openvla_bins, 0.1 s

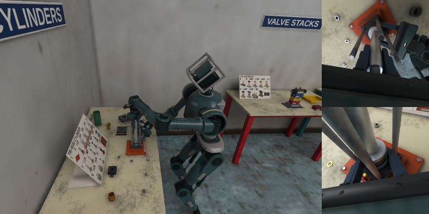R -183 263 1388, -56 76 -34, -78 -33 54, 52. L -183 137 1307, -3 87 49, 67 -34 66, 25. Base. Camera 967, 5 -87 -48

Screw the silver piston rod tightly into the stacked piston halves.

128 128 128 128 128 128 120 128 128 128 128 128 128 92 128 128 128
